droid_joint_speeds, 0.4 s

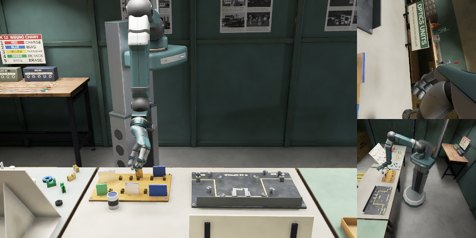R joints 59 68 103 -43 -44, 354 -504 162, -17 -52 -84, 90 -42 8, 34, tips 15 22 124, 21 71 125, 4 71 125. Torso joints 862. Base. Camera 1091 -1261 728, -54 76 -35, 82 57 -2

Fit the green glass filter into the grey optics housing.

[0.37, 0.25, -0.11, -0.19, -0.12, 0.64, 0.000, 0.000, 0.000, 0.000, 0.000, 0.000, 0.000, 0.000, 0.000, 0.000, 0.000, 0.000, 0.000]
